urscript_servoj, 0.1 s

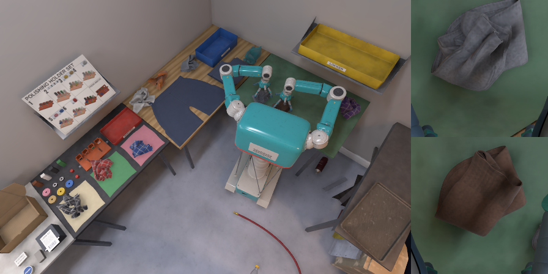R joints 104 27 -78 103 100 -84 41, 364 10 887, 0 -1 -100, 56 83 0, 126, tips 0 -90 112, 90 0 114, 0 90 114, -91 0 113. L joints 81 58 -62 117 -86 96 -124, 409 193 883, 0 1 -100, -94 33 0, 126, tips 0 90 112, 89 0 113, 0 -91 113, -90 0 114. Torso joints 327. Base. Camera -753 -31 2350, 37 27 -89, 46 -89 -8
servoj([1.8155, 0.4773, -1.3664, 1.7993, 1.7527, -1.4676, 0.7081]) # right
rq_move(0) # right
set_thumb([0.000, -0.090, 0.112]) # right
set_index([0.090, 0.000, 0.114]) # right
set_middle([0.000, 0.090, 0.114]) # right
set_ring([-0.091, 0.000, 0.113]) # right
servoj([1.4185, 1.0176, -1.0812, 2.0461, -1.4987, 1.6672, -2.1562]) # left
rq_move(0) # left
set_thumb([0.000, 0.090, 0.112]) # left
set_index([0.089, 0.000, 0.113]) # left
set_middle([0.000, -0.091, 0.113]) # left
set_ring([-0.090, 0.000, 0.114]) # left
set_torso([0.327])
set_base([0.000, 0.000, 0.0000])

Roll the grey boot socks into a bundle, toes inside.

servoj([1.7832, 0.4643, -1.3828, 1.7837, 1.7254, -1.4549, 0.6346]) # right
set_thumb([0.000, -0.090, 0.111]) # right
set_index([0.097, 0.000, 0.108]) # right
set_middle([0.000, 0.097, 0.108]) # right
set_ring([-0.098, 0.000, 0.107]) # right
servoj([1.3955, 1.0066, -1.0950, 2.0636, -1.5282, 1.6501, -2.1728]) # left
set_thumb([0.000, 0.089, 0.112]) # left
set_index([0.081, 0.000, 0.117]) # left
set_middle([0.000, -0.098, 0.107]) # left
set_ring([-0.097, 0.000, 0.108]) # left
set_base([0.000, 0.000, -0.0002])
